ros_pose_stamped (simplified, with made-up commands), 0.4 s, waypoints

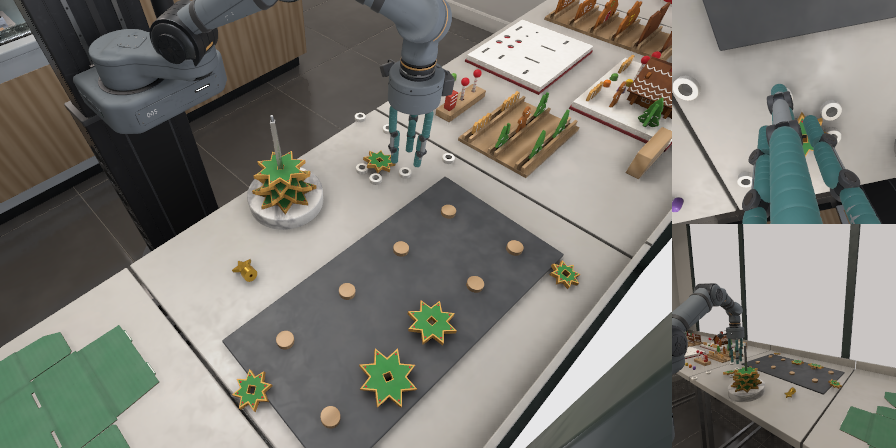R 605 314 61, 0 0 -100, 50 -86 0, 40. Base. Camera 1048 -294 725, -48 42 -77, 69 72 -3
pose: {position: {x: 0.6046, y: 0.3143, z: 0.0610}, orientation: {x: 0.966, y: 0.260, z: -0.002, w: 0.001}}
gripper: {position: 0.0403}
base: {forward: 0.0000, left: 0.0000, turn_left: 0.000}

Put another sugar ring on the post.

pose: {position: {x: 0.6044, y: 0.3150, z: 0.0154}, orientation: {x: 0.966, y: 0.260, z: 0.000, w: 0.000}}
base: {forward: 0.0000, left: 0.0001, turn_left: 0.000}
